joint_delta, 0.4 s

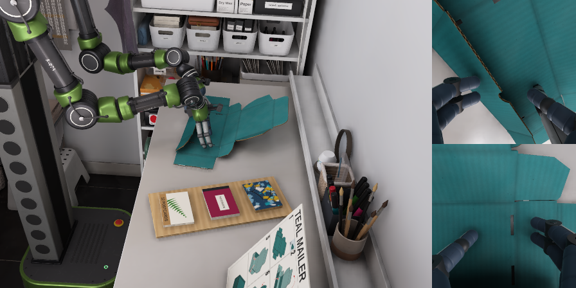R joints -15 11 91 30 -77 101, 584 -55 23, 29 -9 -95, -5 -100 8, 72, tips 0 -45 146, 12 44 146, -12 44 147. L joints -13 1 104 27 -58 148, 544 54 46, 18 -16 -97, 73 -64 24, 60, tips 0 39 138, 12 -38 137, -12 -38 139. Torso joints 747. Base. Camera 608 -1318 923, 0 81 -59, 100 3 5

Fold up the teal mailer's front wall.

R489506472474501501507t500493500i500500500m500500500 L505504489511504485498t500500499i500506502m500500500 T499 B500500500
